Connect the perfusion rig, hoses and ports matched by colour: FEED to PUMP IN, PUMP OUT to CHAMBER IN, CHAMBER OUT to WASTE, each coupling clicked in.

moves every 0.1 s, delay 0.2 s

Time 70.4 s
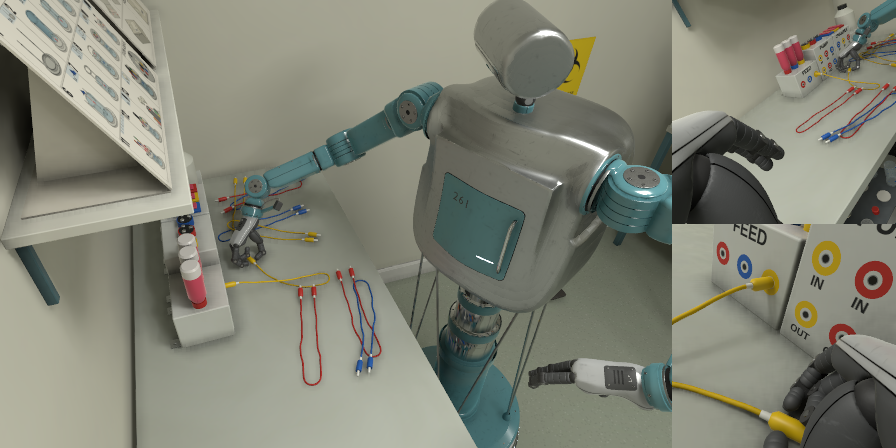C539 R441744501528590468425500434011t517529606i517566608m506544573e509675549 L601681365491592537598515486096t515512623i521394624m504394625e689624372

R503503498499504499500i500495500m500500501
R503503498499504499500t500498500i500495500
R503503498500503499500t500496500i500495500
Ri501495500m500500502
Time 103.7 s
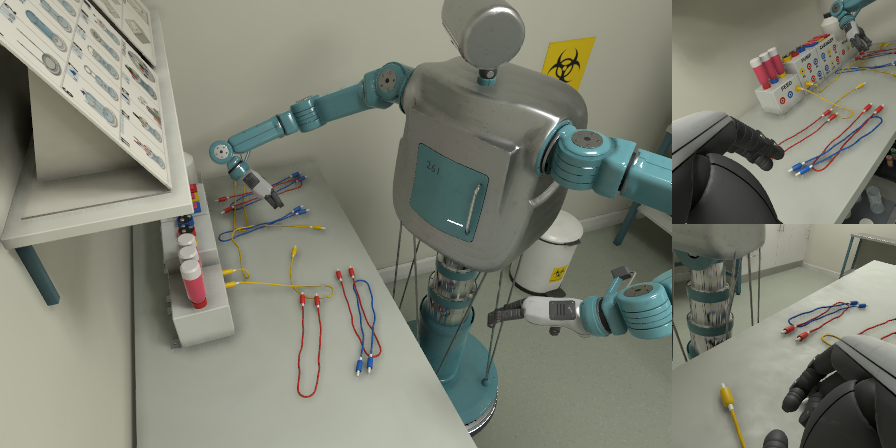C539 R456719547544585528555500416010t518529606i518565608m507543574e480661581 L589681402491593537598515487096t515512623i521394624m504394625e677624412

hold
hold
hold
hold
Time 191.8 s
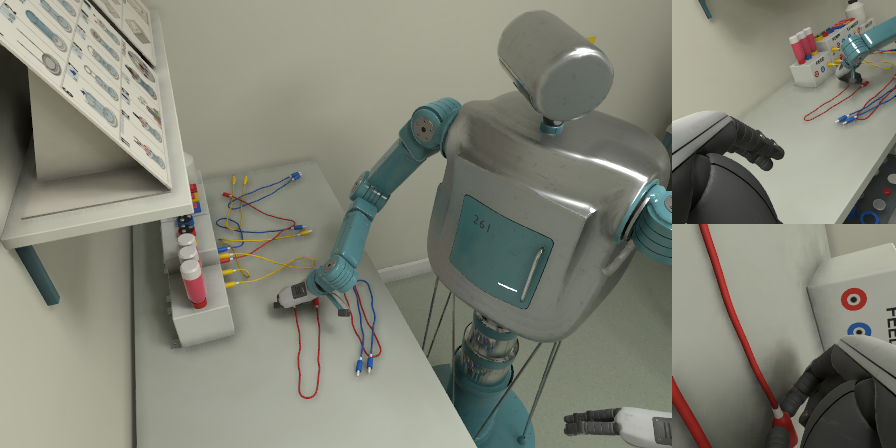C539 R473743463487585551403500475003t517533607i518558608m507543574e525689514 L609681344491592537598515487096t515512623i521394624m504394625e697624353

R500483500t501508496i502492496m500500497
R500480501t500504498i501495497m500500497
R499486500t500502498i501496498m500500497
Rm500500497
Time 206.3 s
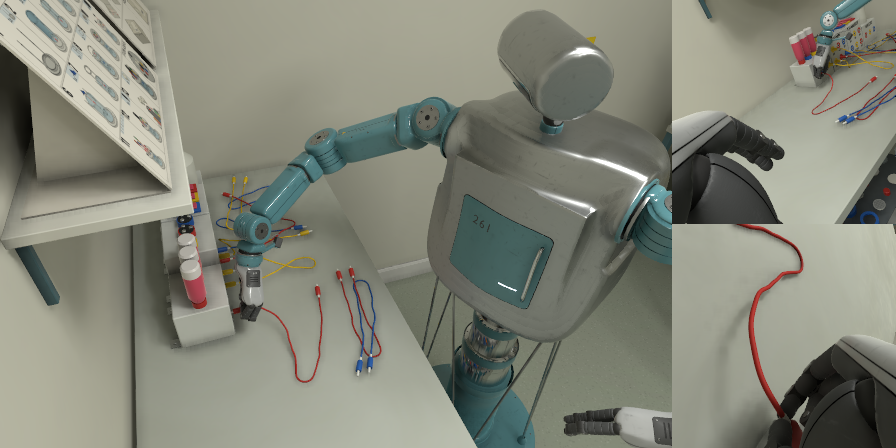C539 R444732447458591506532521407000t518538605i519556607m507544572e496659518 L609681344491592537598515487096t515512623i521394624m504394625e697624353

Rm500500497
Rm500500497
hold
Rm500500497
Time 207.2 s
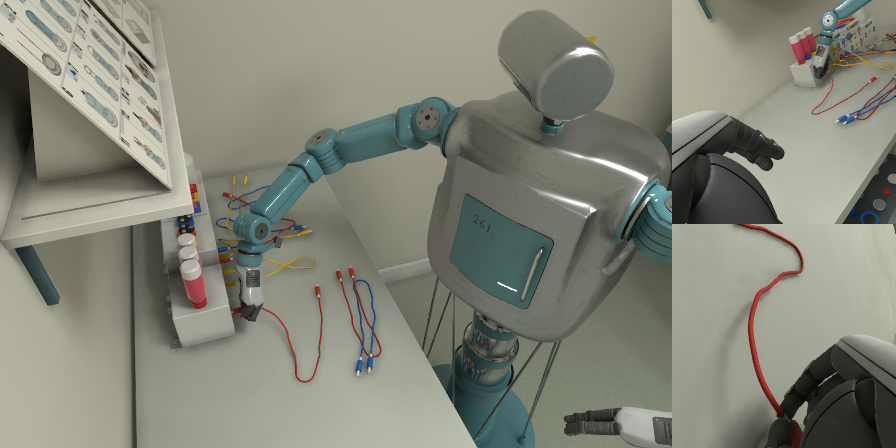C539 R444732447459591506532521408000t518538605i519555607m507544564e496660517 L609681344491592537598515487096t515512623i521394624m504394625e697624353

Rt501510495i502491494
R496499499i502490494
R496499499t500511494i501488493
R493499498t501514492i502486491
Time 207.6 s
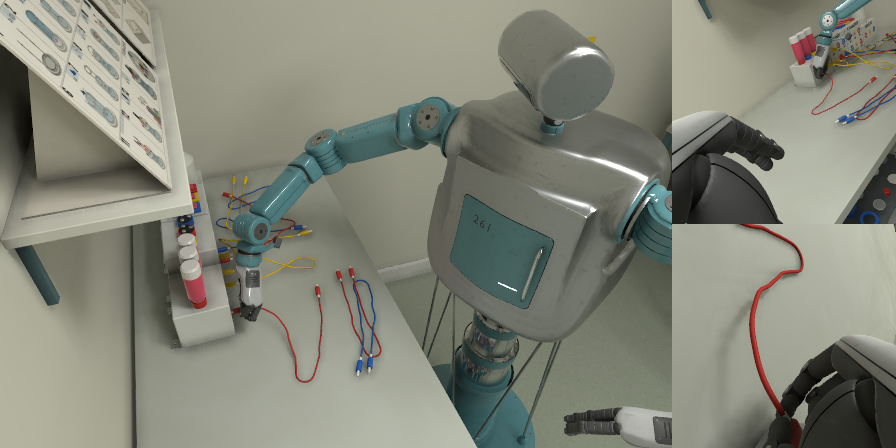C539 R444732447459591506532521408000t519539605i520555607m507545563e496660517 L609681344491592537598515487096t515512623i521394624m504394625e697624353

R491498497t501515492i503485491
R489497496t501515492
R487497495
R485497495
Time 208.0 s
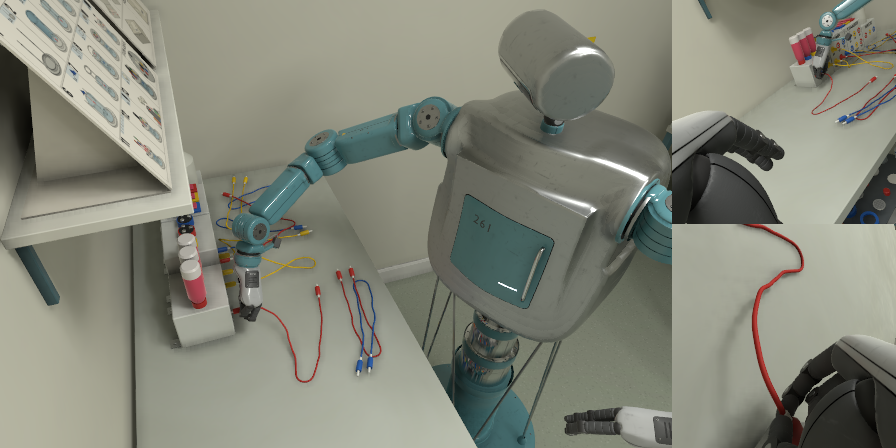C539 R443732447459591506532521408000t519540604i520554606m507545563e496660516 L609681345491592537598515487096t515512623i521394624m504394625e697624353

R484496495
hold
hold
R492495497
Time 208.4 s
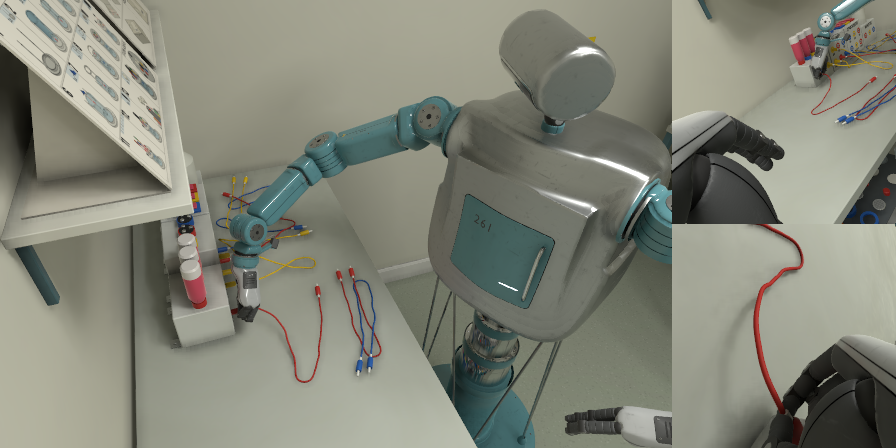C539 R442732447459591506533521408000t519540604i519554606m507545563e496661515 L609681345491592537598515487096t515512623i521394624m504394625e697624353

R497496498
R500496499
R503497500
hold
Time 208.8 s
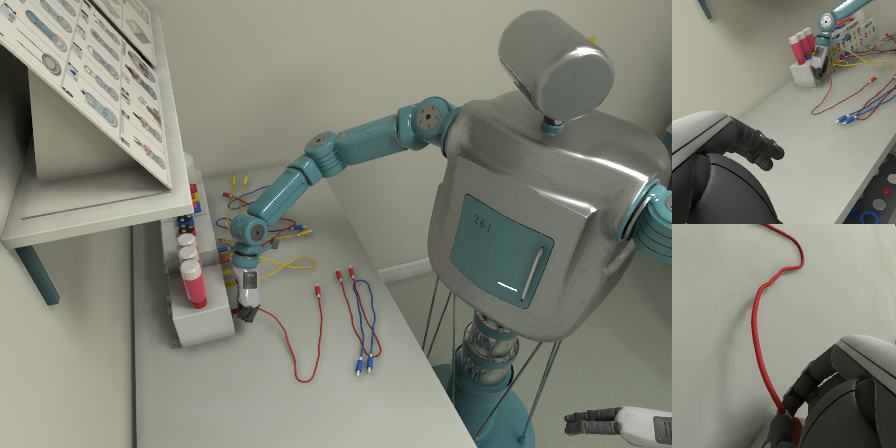C539 R442732447458591506532521408000t519540604i519554607m507545563e496660516 L609681344491592537598515487096t515512623i521394624m504394625e697624353

hold
Rt501510495i502489494m500500499
Rt500506497i501493496
hold
hold
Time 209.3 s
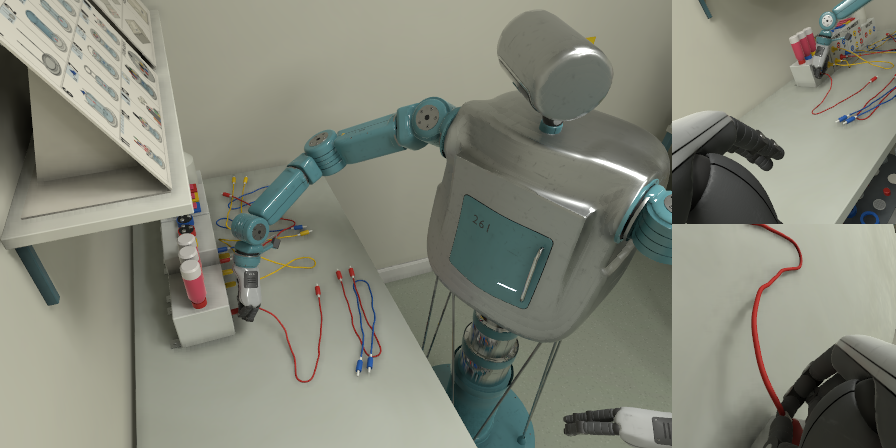C539 R443732447458591506532521407000t518539606i519555608m507545562e496660517 L608681344491592537598515487096t515512623i521394624m504394625e697624353

hold
R502499501
hold
Rt501508496i502491495m500500501
Rt501510495i502489494
Rt502512493i503488492
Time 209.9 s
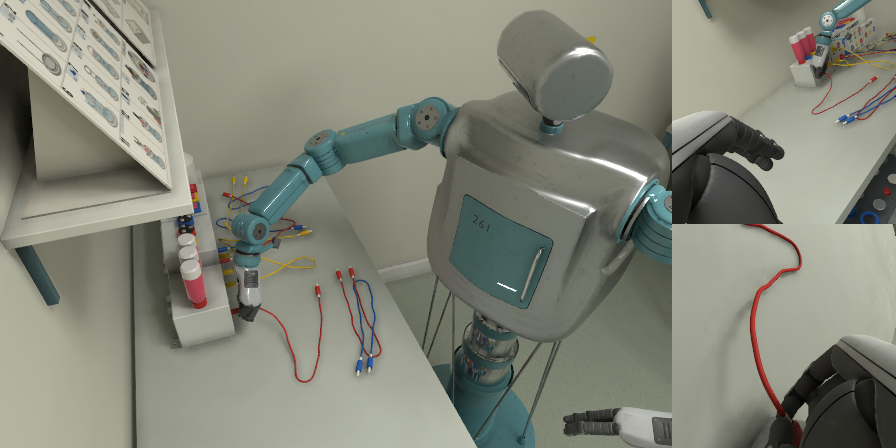C539 R443732447458591506532521407000t518539606i519555608m507545562e496660517 L608681344491592537598515487096t515512623i521394624m504394625e697624353

Rt502513492i502486491
Rt501511493i501488491m500500501
Rt501502498i501497496m500500502
Rt500492500i499508499m500500506
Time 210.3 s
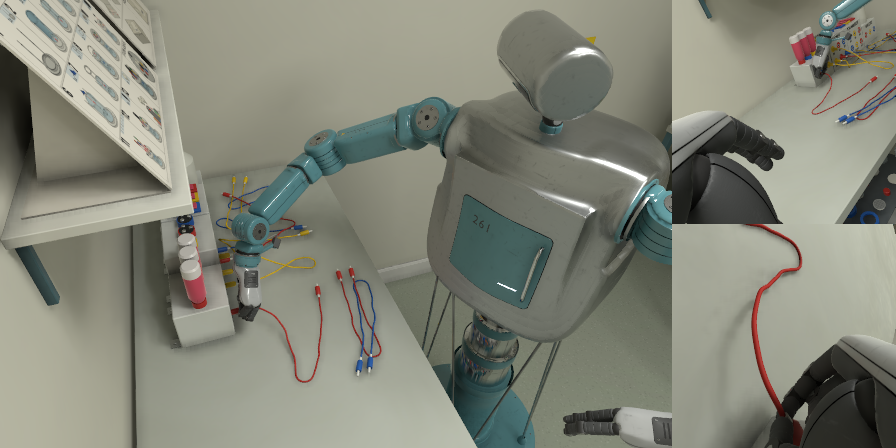C539 R443732447458591506532521407000t518540605i519554608m507545563e496660517 L608681344491592537598515487096t515512623i521394624m504394625e697624353

Rt500488502i499511500m500499507
Rt500487503i499511500m500499505
Rt500493501i499506501m500500505
Rt500498499m500500505
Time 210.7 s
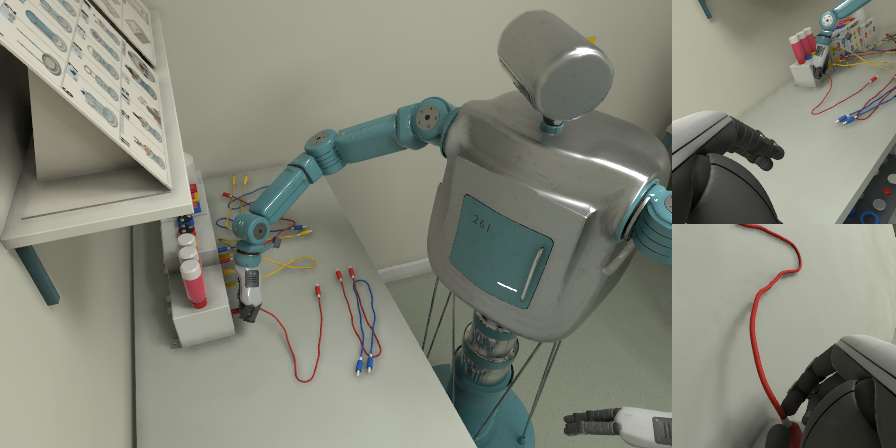C539 R444731447458591506532521407007t518531606i518563608m507544569e496660517 L609681344491592537598515487096t515512623i521394624m504394625e697624353

Rt500501499
Ri500499500
hold
R501499501
R504497502
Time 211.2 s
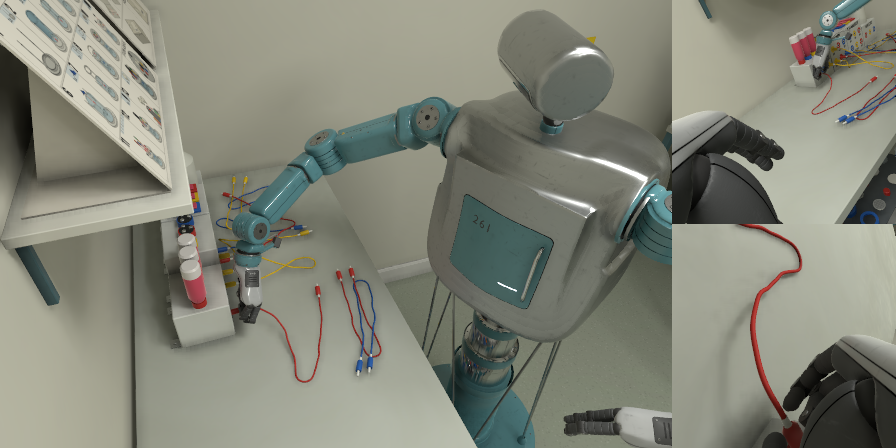C539 R443731447458591506532521407012t518528606i517566608m507544575e496660517 L608681344491592537598515487096t515512623i521394624m504394625e697624353

R509492504499500503500
R515487506498499508500
R520483508496497514500
R522480510494496519500
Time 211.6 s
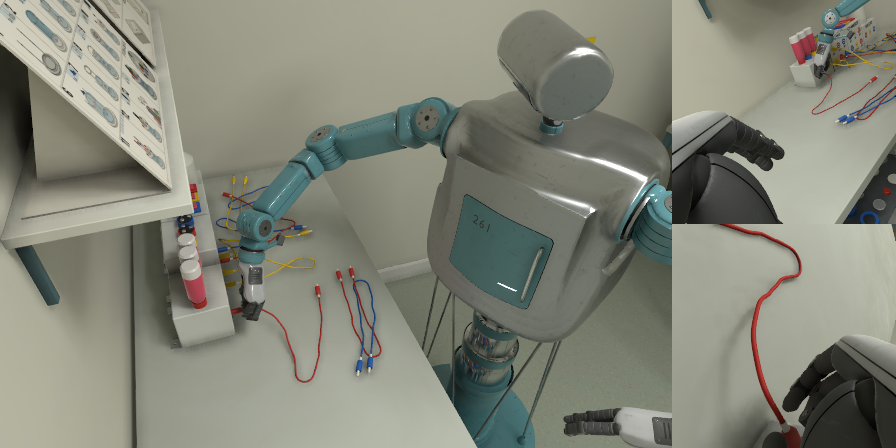C539 R447728448453588505531521407012t518528606i517566608m507544575e497657523 L608681344491592537598515487096t515512623i521394624m504394625e697624353

R520479509493495519500
R515483506494495515500
R509489503497497509500
R504496502499499504500
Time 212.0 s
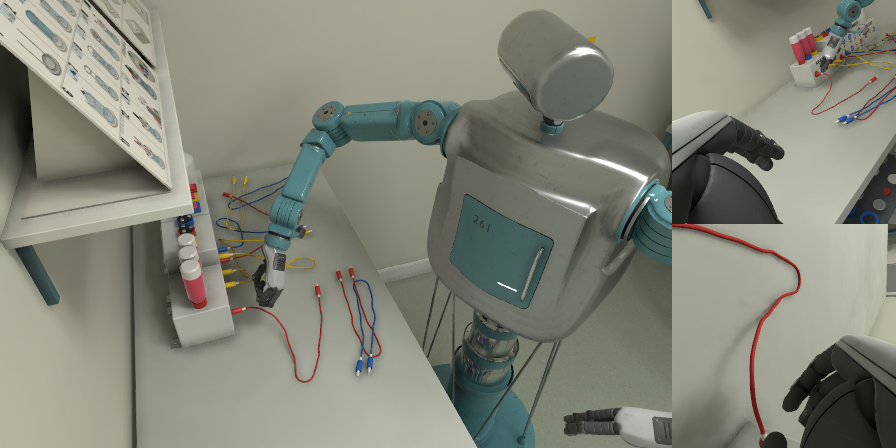C539 R453720451435575495531521407012t518528606i517566608m507544575e501649534 L609681344491592537598515487096t515512623i521394624m504394625e697624353

hold
R499500500
hold
hold
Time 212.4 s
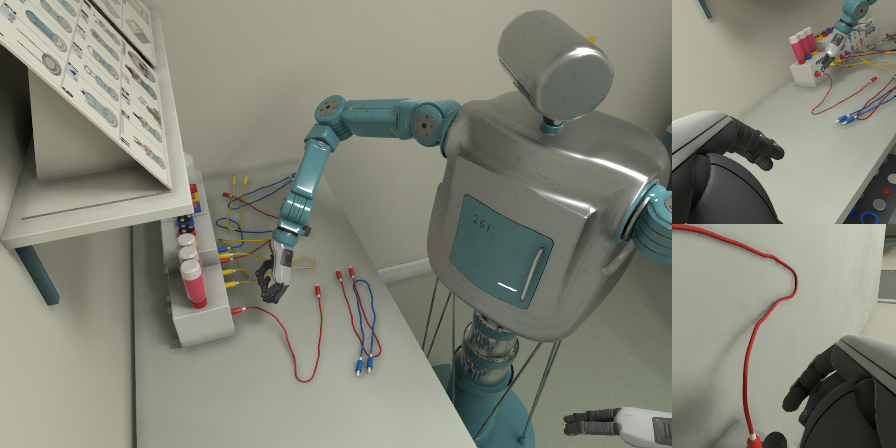C539 R455718452430571492532521408012t518528606i517566608m507544575e502646537 L608681344491592537598515487096t515512623i521394624m504394625e697624353

Re502504501
Re506510502
Re509515503
R500500500e511518503
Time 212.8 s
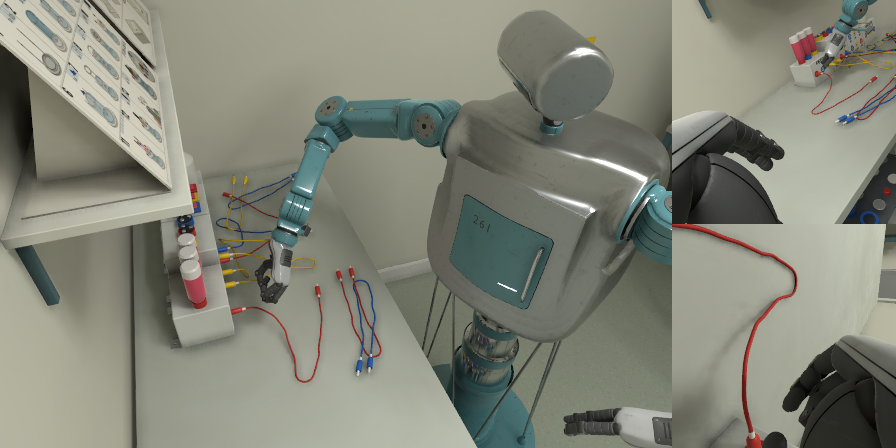C539 R455718452430571493532521408012t518528606i517566608m507544575e503647537 L608681344491592537598515487096t515512623i521394624m504394625e697624353

Re513522502
Re515524501
Re517527499
Re519529497
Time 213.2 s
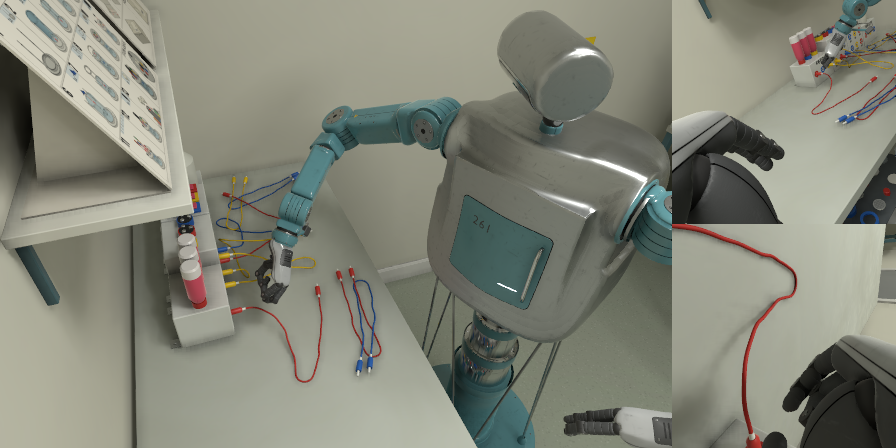C539 R455718452431572492532521408012t518528606i517566608m507544575e509657538 L608681344491592537598515487096t515512623i521394624m504394625e697624353

Re521532494
Re523534490
R500500500500500500500e518527490
R500500500e509513494
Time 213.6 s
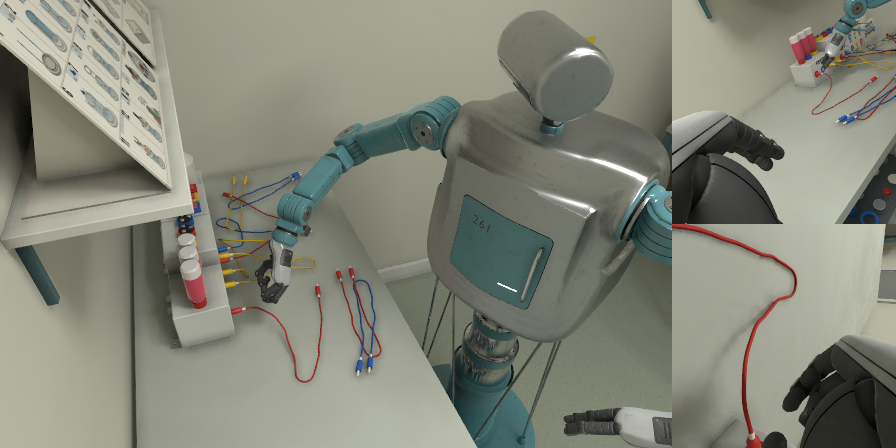C539 R455718452431572492532521408012t518528606i517566608m507544575e517670536 L608681344491592537598515487096t515512623i521394624m504394625e697624353

hold
hold
hold
R504501501499506499500t500501500
R509502504499513498500
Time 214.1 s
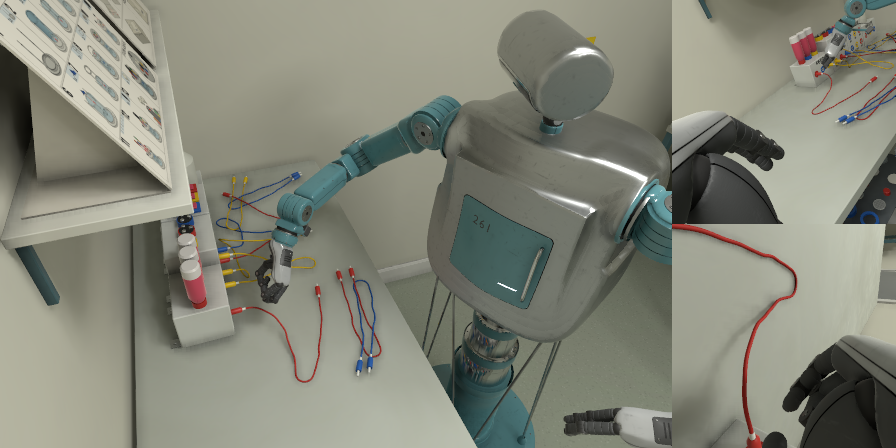C539 R455718452431572492532521408012t518528606i517566608m507544575e519673535 L608681344491592537598515487096t515512623i521394624m504394625e697624353

R517504508498523497500
R522505512497531497500e546537485
R526506515495537497500
R528506517495540497500
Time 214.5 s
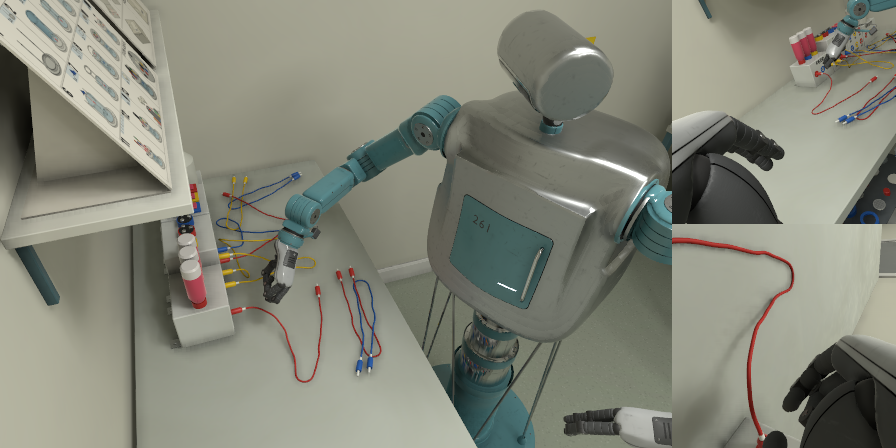C539 R458720454432574504515519403011t518528606i517566608m507544575e526678533 L608681344491592537598515487096t515512623i521394624m504394625e697624353

R529507517495541498500
R529509516494541498500
R529511516494541499500e544513470
R529512516494540500500e527505485
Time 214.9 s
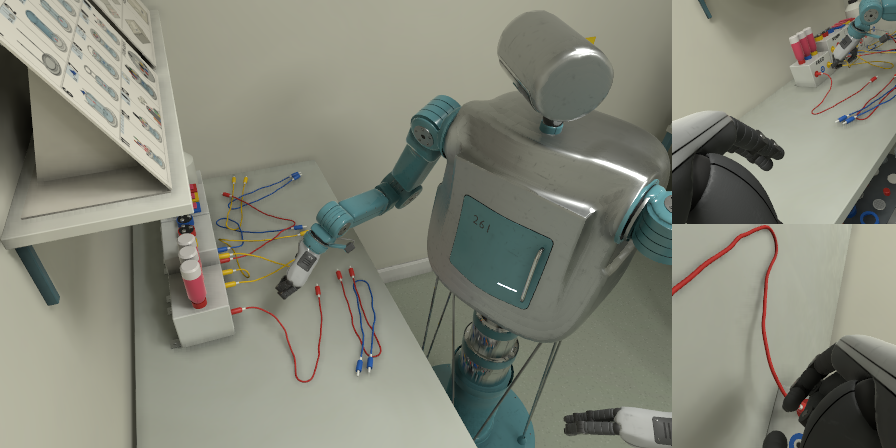C539 R472723463449578535456511411011t518528606i517566608m507544575e556696518 L608681344491592537598515487096t515512623i521394624m504394625e697624353

R527513515494540501500e513501494
R524515515494539502500e504501496
R518518513495535502500e498501496
R512520511497528502500e495502496
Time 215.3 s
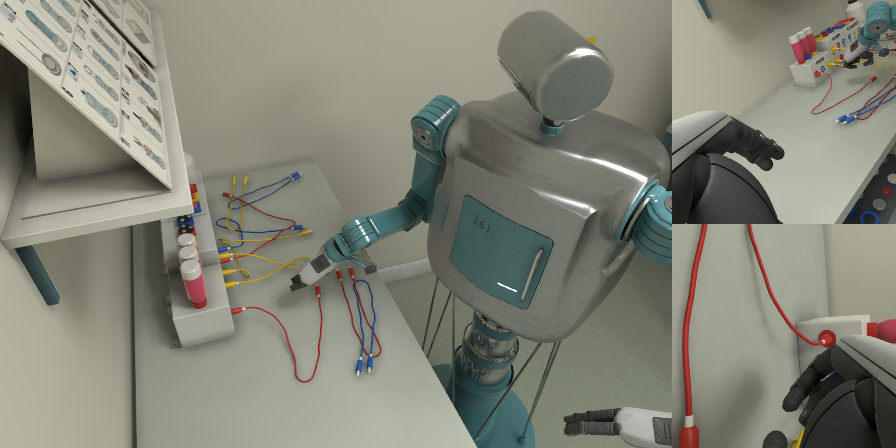C539 R484728471475583550414504449011t518528606i517566608m507544575e563697514 L608681344491592537598515487096t515512623i521394624m504394625e697624353

R506517507498518502500e494501498
R501513504499510501500e494500500
R499507502e496500501
R499503501
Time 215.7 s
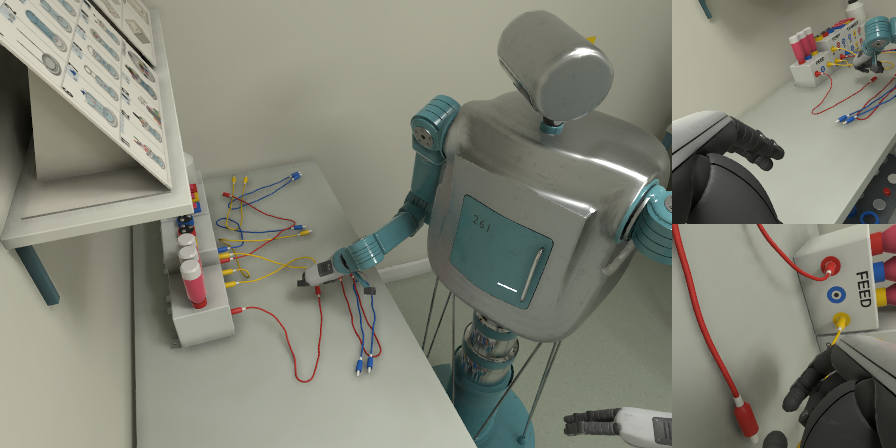C539 R490736475490585552402500482011t518528606i517566608m507544575e561697513 L608681344491592537598515487096t515512623i521394624m504394625e697624353

hold
hold
hold
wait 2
R499500500
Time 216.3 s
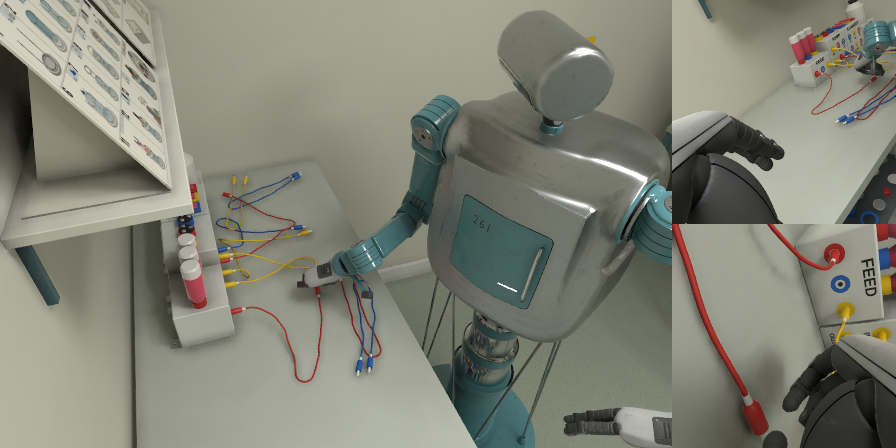C539 R489737475492585552401500484011t518528606i517566608m507544575e561697513 L608681344491592537598515487096t515512623i521394624m504394625e697624353

hold
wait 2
R501506498500501500500e498500499
R501511496500502500500e495501498
R501513495500502500500e493501499
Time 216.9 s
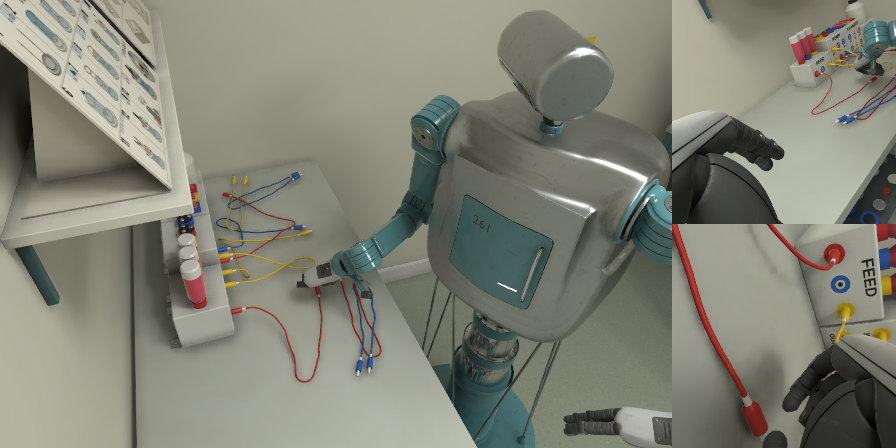C539 R489738475492585552401500484011t518528606i517566608m507544575e560697513 L609681344491592537598515487096t515512623i521394624m504394625e697624353

R500512495e493500500
R500509496e496500500
R500506498
R500503499
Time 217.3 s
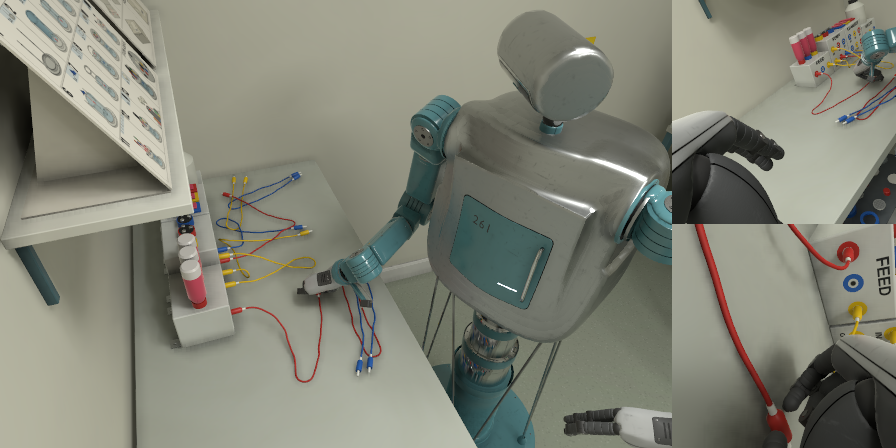C539 R489743473493585553401500486011t518528606i517566608m507544575e558698512 L608681344491592537598515487096t515512623i521394624m504394625e697624353

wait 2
R501502500t500504500i501495500
hold
Rt500504500
Ri500495500
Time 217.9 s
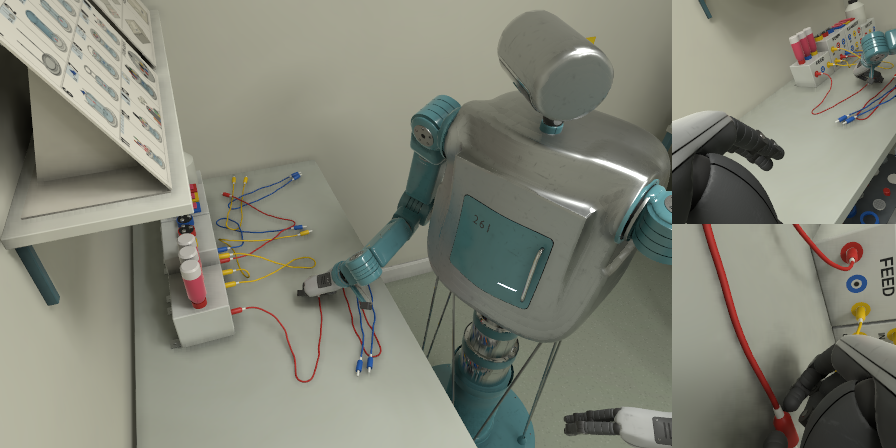C539 R489743473492585552401500486008t517530606i518563608m507544575e558698512 L609681344491592537598515487096t515512623i521394624m504394625e697624353

Rt500502500
Rt500502500i500496501
Rt500500499i500499499m500500499
R501501501t501504497i501495497m500500497
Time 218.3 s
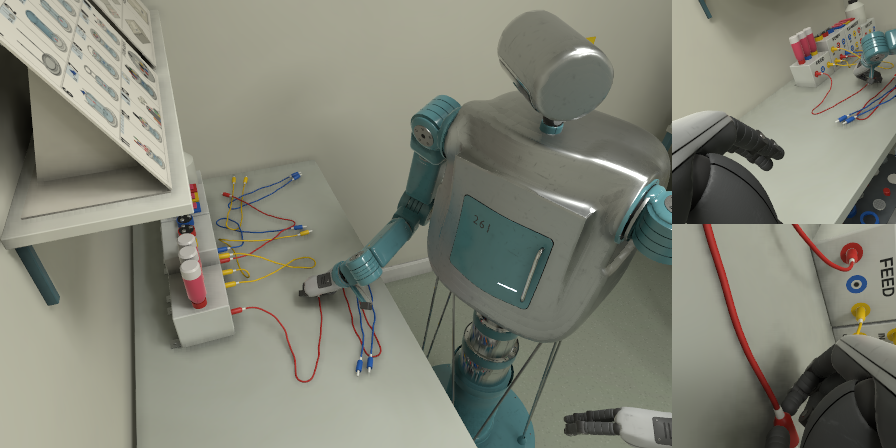C539 R489743473492585552401500486003t517533607i518559608m507544575e558698512 L609681344491592537598515487096t515512623i521394624m504394625e697624353

R501496501t502509495i502491495
R501489501t501508496i501493496m500500497
R500483500t501505498i501494498m500500497
R500481500t500504499i500495499m500500497
